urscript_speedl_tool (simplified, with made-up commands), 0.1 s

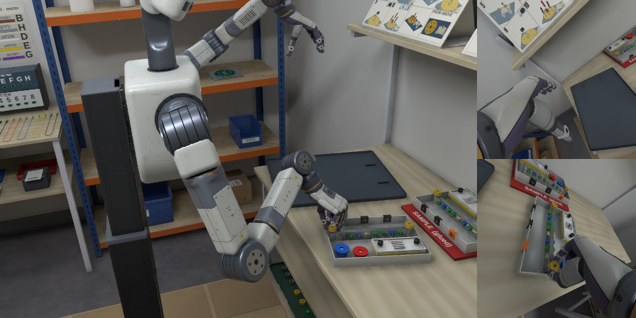R 232 761 1073, -1 100 -1, 93 0 -36, 9, tips 15 29 124, 16 63 125, 6 45 63, -10 43 56, -22 41 51. L 209 350 1526, 0 100 0, -97 0 -23, 96, tips 15 12 123, 21 -106 124, 4 -106 125, -13 -107 122, -28 -104 102. Base. Camera 814, -3 44 90, 100 6 0

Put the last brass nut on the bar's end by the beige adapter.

right: speedl(in_tool([0.000, 0.000, 0.000, 0.00, 0.00, 0.00]), a=5)
right: rq_move(255)
right: set_thumb([-0.010, -0.035, 0.010])
right: set_index([0.002, 0.034, 0.012])
right: set_middle([0.000, 0.000, 0.000])
right: set_ring([0.000, 0.000, 0.000])
right: set_little([0.000, 0.000, 0.000])
left: speedl(in_tool([0.000, 0.000, 0.000, 0.00, 0.00, 0.00]), a=5)
left: rq_move(0)
left: set_thumb([0.000, 0.000, 0.000])
left: set_index([0.000, 0.000, 0.000])
left: set_middle([0.000, 0.000, 0.000])
left: set_ring([0.000, 0.000, 0.000])
left: set_little([0.000, 0.000, 0.000])
set_base([0.000, 0.000, 0.00])
